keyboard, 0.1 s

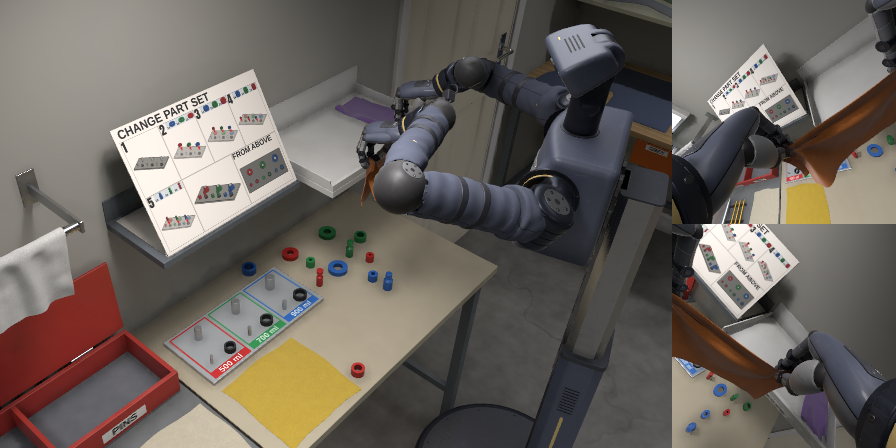R 202 894 1567, -22 97 10, -91 -24 33, 0, tips 15 41 124, 21 51 126, 3 48 126, -12 47 122, -28 49 109. L 121 894 1388, -22 97 10, 85 24 -46, 0, tips 14 -43 124, 22 -53 126, 2 -51 126, -13 -47 122, -28 -49 109. Base. Camera 1431, 3 62 79, 100 -4 0

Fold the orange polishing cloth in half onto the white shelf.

B 0 0 -2.8
